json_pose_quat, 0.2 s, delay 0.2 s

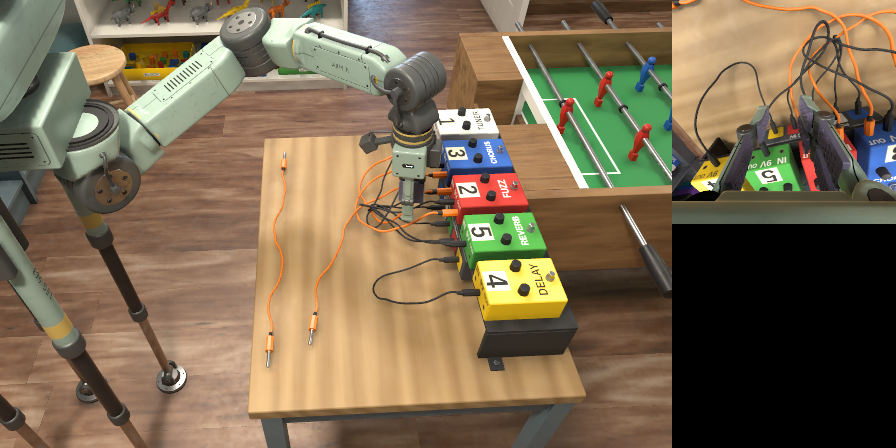R 766 -62 153, 6 -2 -100, 31 95 0, 36. Base. Camera 583 -745 843, 5 68 -73, 100 -8 0
{"arm": {"position": [0.766, -0.062, 0.153], "rotation": [0.030, 0.156, 0.987, -0.003], "gripper": 0.036}, "base": [0.000, 0.000, 0.000]}

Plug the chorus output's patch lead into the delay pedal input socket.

{"arm": {"position": [0.695, -0.114, 0.144], "rotation": [0.025, 0.396, 0.918, -0.013]}}
